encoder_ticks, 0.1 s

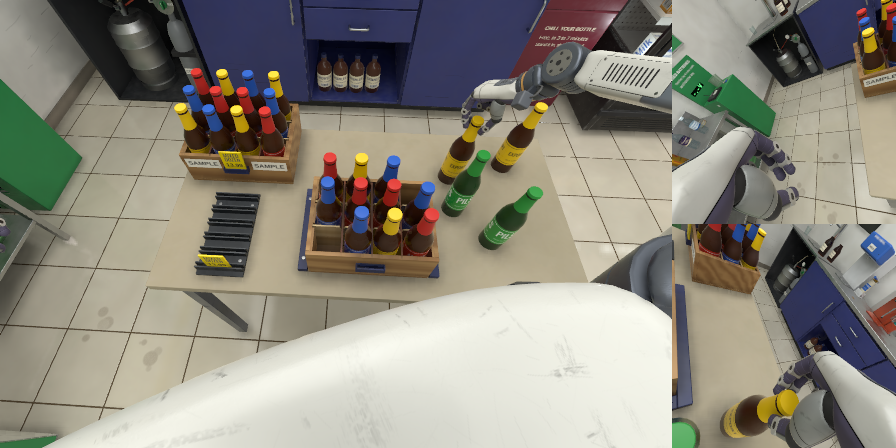R joints 82 78 -108 76 121 -33 -41, 537 -541 206, 0 0 -100, 94 34 0, 21, tips 15 28 124, 24 64 125, 6 64 125, -10 40 61, -21 40 55. L joints 56 84 -62 119 55 -62 53, 501 399 313, 0 0 -100, -98 -18 0, 13, tips 15 -33 125, 24 -61 126, 7 -61 126, -10 -40 66, -21 -39 59. Torso joints 812. Base. Head -20 61. Camera 112 -23 746, 46 -17 -87, -35 -94 0
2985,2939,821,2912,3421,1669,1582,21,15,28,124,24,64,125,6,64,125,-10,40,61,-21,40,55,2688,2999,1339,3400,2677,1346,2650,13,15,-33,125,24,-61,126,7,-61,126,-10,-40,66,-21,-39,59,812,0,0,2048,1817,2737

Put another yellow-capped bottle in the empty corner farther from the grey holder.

3023,2961,835,2942,3371,1628,1625,6,18,54,115,22,50,120,6,51,120,-10,40,58,-21,40,53,2686,3004,1338,3402,2679,1352,2650,13,15,-34,125,23,-60,126,7,-61,125,-10,-40,66,-21,-39,59,812,0,0,2048,1817,2736
